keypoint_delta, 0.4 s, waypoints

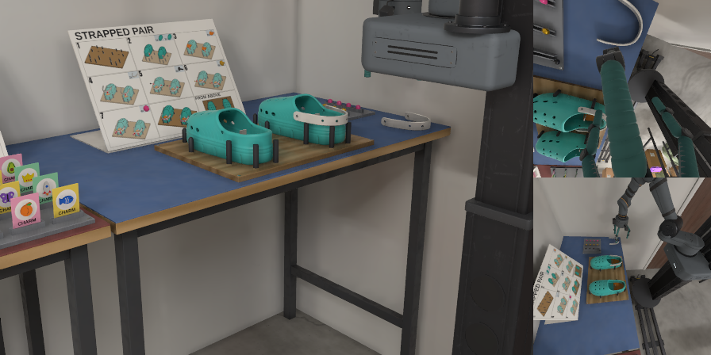R 316 299 1659, -1 100 -1, 98 1 20, 128. Base. Camera 449, 0 32 95, 100 0 0

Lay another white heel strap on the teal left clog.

R576528560500501503501499502 B500500500
